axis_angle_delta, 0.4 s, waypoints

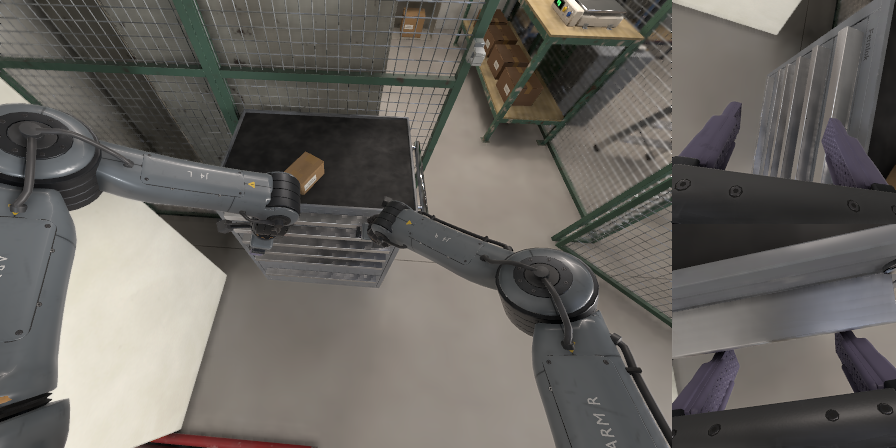R 634 -11 27, 42 7 -91, 17 -99 0, 94. L 485 304 147, 14 45 -88, 96 16 24, 80. Base. Head 14 60. Camera 224 16 774, 48 12 -87, 24 -97 0

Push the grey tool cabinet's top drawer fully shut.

right position: -5.3 -1.0 2.4; rotation: 0.57 -0.80 -0.17 0.1
left position: 0.1 0.0 0.0
base: 0.0 0.0 0.0
head: 0.1 0.0
